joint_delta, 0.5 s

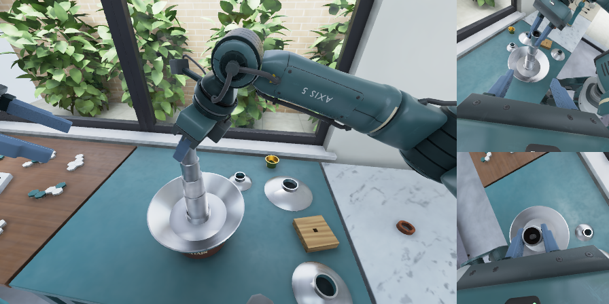R joints 95 7 -73 93 -91 76 12, 416 145 300, 13 51 -85, 97 -24 0, 33. L joints 19 65 36 121 -59 102 -16, 318 312 374, 36 -69 -63, -89 -46 0, 76. Torso joints 421. Base. Head 8 36. Camera 116 13 524, 80 12 -59, 14 -99 0

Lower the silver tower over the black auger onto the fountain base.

R500499500498500501499522 B500500500 E500500
